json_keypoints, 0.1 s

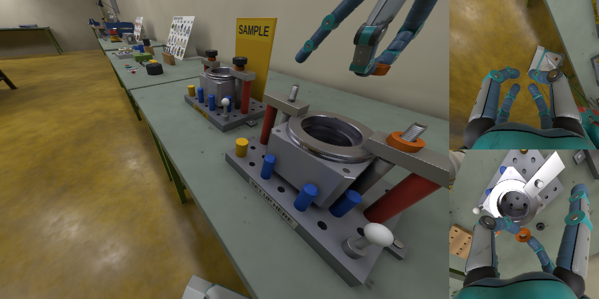R 378 -71 988, 0 0 -100, 78 -62 0, 20, tips 0 -17 111, 86 0 116, 0 16 111, -86 0 116. L 313 444 1109, 1 0 -100, 88 -47 0, 24, tips 0 19 123, 19 0 123, 0 -19 123, -19 0 124. Base. Camera 157 26 1034, 71 23 -66, 31 -95 0
{"right": {"points": [378.4, -70.6, 1108.1, 362.4, -58.3, 988.1, 393.8, -83.2, 988.1], "thumb": [0.0, -17.1, 110.6], "index": [86.5, 0.0, 116.3], "middle": [0.0, 16.3, 110.9], "ring": [-86.1, 0.0, 115.9]}, "left": {"points": [312.7, 443.6, 1229.5, 332.9, 433.4, 1109.6, 293.9, 454.1, 1109.4], "thumb": [0.0, 18.9, 122.8], "index": [18.9, 0.0, 123.4], "middle": [0.0, -18.7, 122.9], "ring": [-19.3, 0.0, 123.5]}, "base": [0.0, 0.0, 0.000]}

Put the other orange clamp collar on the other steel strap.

{"right": {"points": [389.7, -24.7, 1116.9, 380.0, -17.2, 996.9, 399.8, -32.4, 997.0], "thumb": [0.0, -15.0, 109.5], "index": [86.4, 0.0, 116.3], "middle": [0.0, 12.7, 108.9], "ring": [-85.6, 0.0, 116.4]}, "left": {"points": [312.6, 443.6, 1229.5, 333.0, 433.3, 1109.6, 293.5, 454.2, 1109.4], "thumb": [0.0, 19.0, 122.8], "index": [19.1, 0.0, 123.4], "middle": [0.0, -18.8, 122.9], "ring": [-19.4, 0.0, 123.5]}, "base": [0.0, -0.1, 0.000]}
